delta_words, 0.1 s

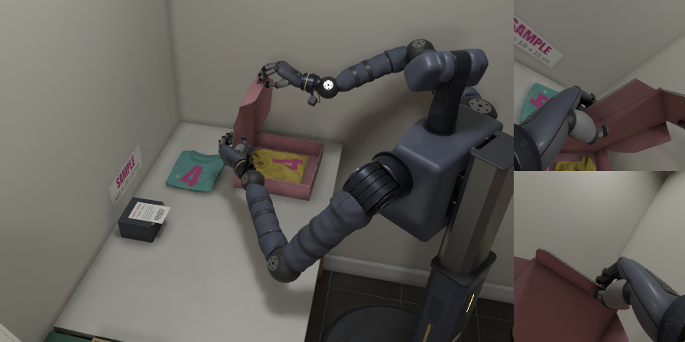R 18 912 1588, -83 50 24, -48 -87 13, 0, tips 15 41 124, 21 54 125, 4 55 125, -13 55 121, -28 54 109. L -68 1054 1469, 23 0 97, 97 0 -23, 24, tips 15 -27 124, 21 -66 125, 4 -66 125, -12 -67 121, -27 -69 109. Base. Camera 1264, 0 63 77, 100 0 0

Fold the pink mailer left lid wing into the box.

R right 0 tipaway 0t502515494i499492497m500497498r501497499l500498499 L up 1 near 1 open 1t500500500i500500500m500500500r500500500l500500500 B500500500
